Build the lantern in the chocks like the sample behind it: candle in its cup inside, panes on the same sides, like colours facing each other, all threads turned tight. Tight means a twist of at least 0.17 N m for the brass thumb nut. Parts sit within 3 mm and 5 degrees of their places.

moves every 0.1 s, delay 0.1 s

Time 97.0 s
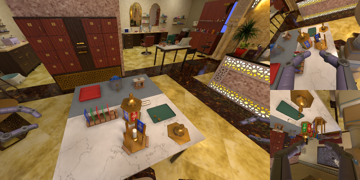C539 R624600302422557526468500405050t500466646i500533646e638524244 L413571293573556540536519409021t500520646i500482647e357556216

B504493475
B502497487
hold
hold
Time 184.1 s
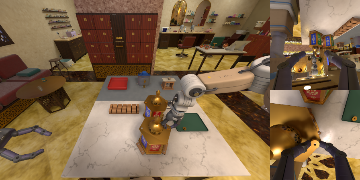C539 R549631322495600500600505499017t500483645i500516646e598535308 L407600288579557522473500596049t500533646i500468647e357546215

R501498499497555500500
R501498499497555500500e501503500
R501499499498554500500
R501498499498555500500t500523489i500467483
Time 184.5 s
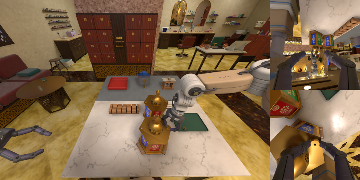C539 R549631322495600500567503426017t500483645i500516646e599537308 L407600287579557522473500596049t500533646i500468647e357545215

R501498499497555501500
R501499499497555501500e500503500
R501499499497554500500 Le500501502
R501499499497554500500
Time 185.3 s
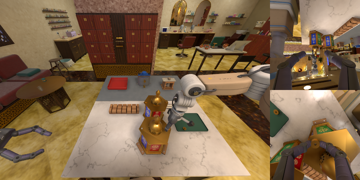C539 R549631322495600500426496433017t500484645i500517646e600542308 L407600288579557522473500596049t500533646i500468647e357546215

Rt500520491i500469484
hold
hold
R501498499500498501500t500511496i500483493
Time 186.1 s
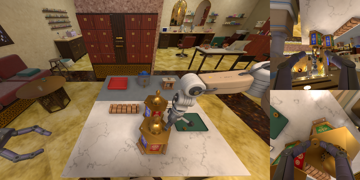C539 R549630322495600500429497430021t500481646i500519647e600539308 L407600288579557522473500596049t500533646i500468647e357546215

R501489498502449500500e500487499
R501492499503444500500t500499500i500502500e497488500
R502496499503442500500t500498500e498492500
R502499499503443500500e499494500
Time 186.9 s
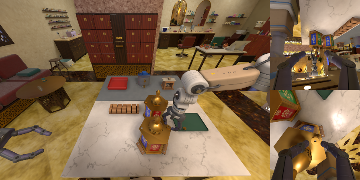C539 R549627322495600500575504433029t500477646i500523647e599532308 L407600288579557522473500596049t500533646i500468647e357546215

R502499499503443500500e497492500
R501499499503444500500
R501499499504444500500
R501502499506442502500
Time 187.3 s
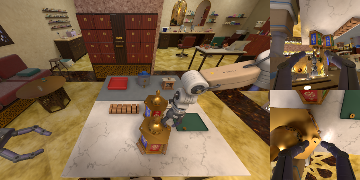C539 R549627322495600500599505514029t500477646i500523647e597530308 L407600288579557522473500596049t500533646i500468647e357546215

R502506498507445503500
R503507498507453504500
R502507499506461505500e511503495
R502505499505473504500
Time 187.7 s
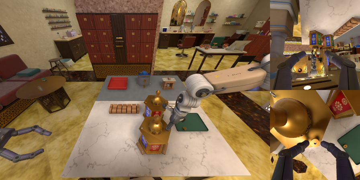C539 R549629322489599504561504579029t500477646i500523647e601531306 L407600288579557522473500596049t500533646i500468647e357546215

R501502499503484503500
R501500499501492501500
R501499499
hold
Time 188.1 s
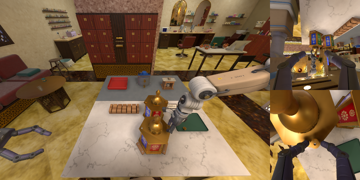C539 R549631322485599505542502591029t500477646i500523647e604531305 L407600288579557522473500596049t500533646i500468647e357546215

hold
Rt500504500i500495500
R502498499500500501500
Rt500504500i500495500
R501499499500501500500i500499500
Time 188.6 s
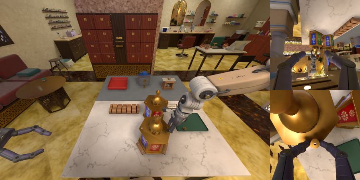C539 R550630322484599505542502591023t500480646i500520647e604531305 L407600288579557522473500596049t500533646i500468647e357546215

R501499499500502500500t500509497i500486495
R501499499500503500500t500518492i500473487
R501499499499508499500t500525488i500463480
R500499499497517498500i500465480
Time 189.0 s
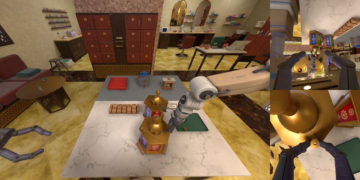C539 R550631322485599505546503589019t500482645i500517646e604531305 L407600288579557522473500596049t500533646i500468647e357546215

R500498500495531496500i500465480
R500498500493543495500i500466481
R500498500493550497500
R500498499494552498500
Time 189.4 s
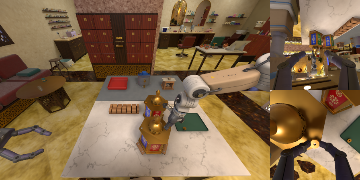C539 R549631322493600502585505553017t500482645i500516646e599532307 L407600288579557522473500596049t500533646i500468647e357546215

R501498499495554499500e494503503
R501498499497554500500
R501499499498554500500
R501499499497554500500
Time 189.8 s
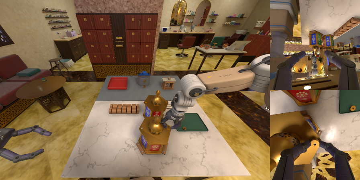C539 R549631322495600500597505475017t500483645i500516646e598534308 L407600287579557522473500596049t500533646i500468647e357546215

R501498499497555500500e499504501
R501498499498553500500
R501499499498553500500
R501499499497554501500
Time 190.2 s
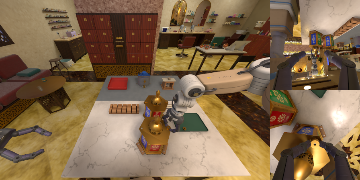C539 R549631322496600500548502412017t500483645i500516646e598536308 L407600288579557522473500596049t500533646i500468647e357546215

R501498499497553501500e499502500
R501499499497553500500
R501499499497553500500
R501498499497552500500
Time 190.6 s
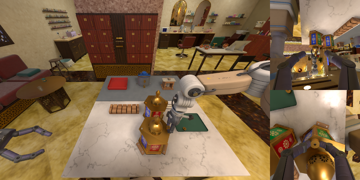C539 R549632322495600500469498405017t500483645i500516646e599539308 L407601288579557522473500596049t500533646i500468647e357546215

R501499499498544500500
R501499499498534500500
R501498499499520500500
hold
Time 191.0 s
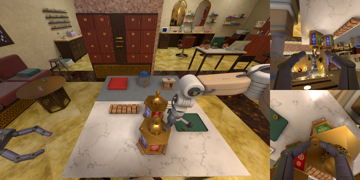C539 R549632322495600500420496439017t500483645i500517646e600541308 L407601288579557522473500596049t500533646i500468647e357546215

hold
R501498499500498501500t500518492i500473487
R501498498500495501500t500506498i500490497
R501496498500486500500t500499500i500501500
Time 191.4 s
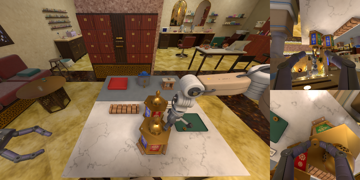C539 R549632322495600500420496440017t500483645i500517646e600541308 L407601288579557522473500596049t500533646i500468647e357546215

R501493498501476500500t500497500i500503500
R501491499502463500500t500497499i500503499e497489500
R501489499503453500500e499486499
R501492499503449500500t500499500i500502500e499490499
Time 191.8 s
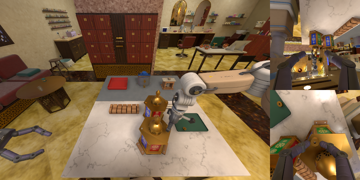C539 R549628322495600500454498411024t500479645i500520646e599538308 L407600287579557522473500596049t500533646i500468647e357545215

R501496499502448500500t500499501i500502500
R501498499502448500500t500499501
R501499499503448500500t500499501i500502501
R501499499503447500500
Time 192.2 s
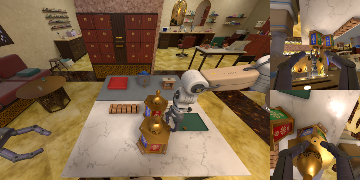C539 R549626322495600500530501405027t500478646i500522646e599534308 L407599288579557522473500596049t500533646i500468647e357545215

R501499499503448500500t500499500e497494501
R501499499503448501500
R502499499503447500500
R502499499503448500500
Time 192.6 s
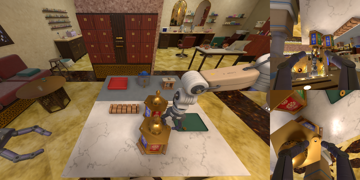C539 R549627322495600500589505455030t500477646i500523647e599533308 L407600288579557522473500596049t500533646i500468647e357546215

R501499499503448500500e497494500
R501503499504448500500
R501506499505448501500
R502507498505455502500
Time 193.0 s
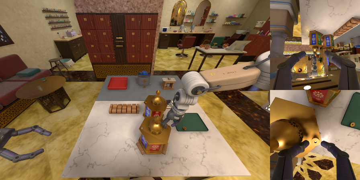C539 R549628322494600502595505532030t500477646i500523647e598531308 L407600288579557522473500596049t500533646i500468647e357546215

R503506498505462502500
R502504499504473502500
R501502499503484502500
hold
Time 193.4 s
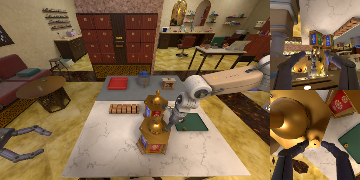C539 R549630322490599504567503574030t500477646i500523647e600532307 L407600288579557522473500596049t500533646i500468647e357546215

R501499499500498501500
hold
hold
R502499499501498500500t500504501i500494500e499496500
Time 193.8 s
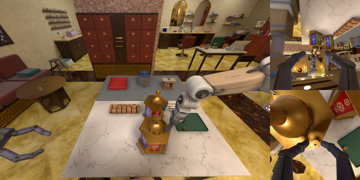C539 R549631322489599504564504577030t500477646i500523647e602533306 L407600288579557522473500596049t500533646i500468647e357546215

R502499500501496500500
R502499500501497500500t500505500i500494500
Rt500502499i500498499
R501499499500501500500t500511496i500485494
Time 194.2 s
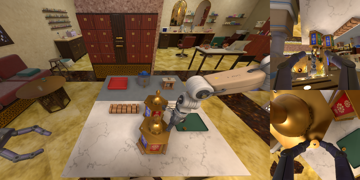C539 R550630322489599505561503579022t500480647i500519647e602532306 L407600288579557522473500596049t500533646i500468647e357546215

R501499499499503500500t500520491i500472486
R501499499498508499500t500526487i500465480
R501498499497517498500
R501498499496530498500t500525488i500465481
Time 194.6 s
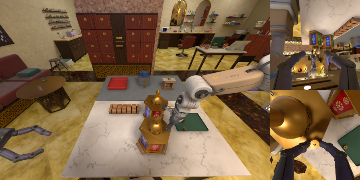C539 R549631322491599504569504573018t500482645i500516646e601532306 L407600288579557522473500596049t500533646i500468647e357546215

R500498500495541498500
R501498500495546498500
R501498499495549499500
R501498499496550500500e499503501
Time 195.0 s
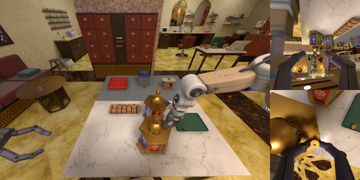C539 R549631322495600501598505519017t500482645i500516645e598533308 L407600288579557522473500596049t500533646i500468647e357546215

R501498499498550500500
R501498499498550500500
R501498499498551501500
R501498499498549500500
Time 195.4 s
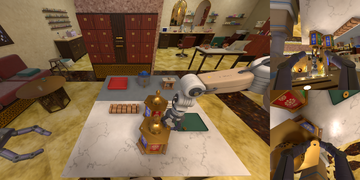C539 R549631322495600500583504444017t500483645i500516646e598535308 L407600287579557522473500596049t500533646i500468647e357545215

R501498499497549500500e498502501
R501499500497551500500
R501499500498551500500
R502498499498549500500
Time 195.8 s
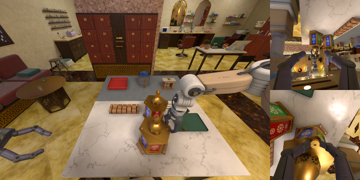C539 R549631322495600500522501402017t500483645i500517646e599538308 L407600288579557522473500596049t500533646i500468647e357546215

R502498499497550501500
R501499499497549500500e502503500
R501499499498549500500
R501498499498543500500
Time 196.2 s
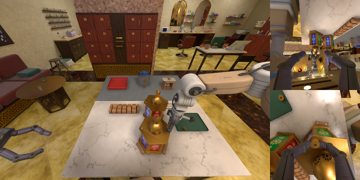C539 R549630322495600500450497414017t500484645i500517646e600539308 L407599288579557522473500596049t500533646i500468647e357545215

R501499499498534500500
R501499499499520500500
hold
hold
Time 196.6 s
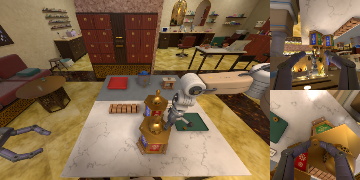C539 R549630322495600500419496441017t500484645i500517646e600540308 L407599288579557522473500596049t500533646i500468647e357545215

R501498499500498501500t500517493i500472487
R501498498500495501500t500506498i500490497e497493500
R500496498501486500500t500499500i500501500
R500494498501476500500t500497500i500503500
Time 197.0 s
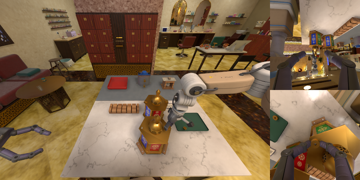C539 R549630322495600500423496436019t500482645i500518647e600539308 L407599288579557522473500596049t500533646i500468647e357545215

R501491499502463500500t500497499i500504499e497490500
R501489499502453500500e499486499
R501492499502450500500
R501496499503448500500t500499501
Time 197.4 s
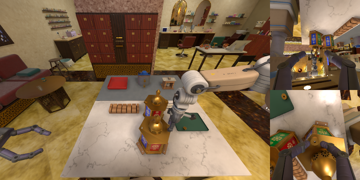C539 R549626322495600500472498404026t500479645i500521646e599534308 L407598287579557522473500596049t500533646i500468647e357545215

R501497499503447500500t500498501i500501500
R502499499503449500500
R502499499503448500500
R501499499502449500500
